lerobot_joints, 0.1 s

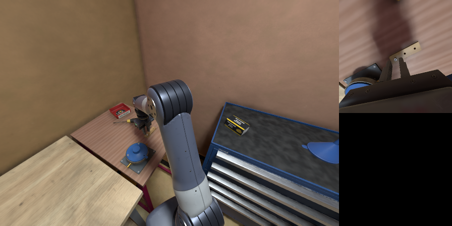R joints -7 36 80 -1 63 -18, 539 59 46, 1 -1 -100, 43 -90 1, 22. Torso joints 476. Base. Camera 20 121 612, 71 -30 -64, -39 -92 0
{"j1.pos": -7.2, "j2.pos": 36.0, "j3.pos": 79.9, "j4.pos": -0.6, "j5.pos": 63.4, "j6.pos": -18.1, "grip.pos": 20, "t1.pos": 476.0, "forward.pos": 0.0, "left.pos": 0.0, "turn_left.pos": 0.0}

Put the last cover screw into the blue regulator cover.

{"j1.pos": -7.3, "j2.pos": 36.7, "j3.pos": 80.5, "j4.pos": -0.7, "j5.pos": 62.1, "j6.pos": -18.0, "grip.pos": 20, "t1.pos": 476.0, "forward.pos": 0.0, "left.pos": 0.0, "turn_left.pos": 0.0}
